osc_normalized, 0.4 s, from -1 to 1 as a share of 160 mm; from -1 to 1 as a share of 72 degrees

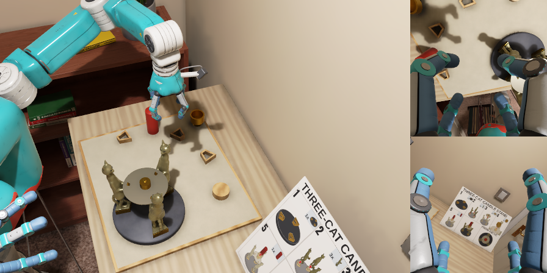R 404 -172 483, 74 67 -7, 63 -73 -25, 126, tips 0 -73 123, 72 0 123, 0 72 123, -72 0 123. L 435 343 271, 1 0 -100, 90 -43 1, 66, tips 0 39 123, 40 0 123, 0 -40 123, -39 0 123. Base. Camera 674 -409 1024, -12 66 -74, 98 21 2

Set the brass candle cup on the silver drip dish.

[0.000, 0.000, 0.000, 0.000, 0.000, 0.000, -1.00, 0.000, 0.000, 0.000, 0.000, 0.000, 0.000, 0.000, 0.000, 0.000, 0.000, 0.000, 0.000, 0.076, 0.477, -0.279, 0.001, 0.002, 0.189, -0.04, 0.000, 0.000, 0.000, 0.000, 0.000, 0.000, 0.000, 0.000, 0.000, 0.000, 0.000, 0.000, 0.000, 0.000, 0.000]
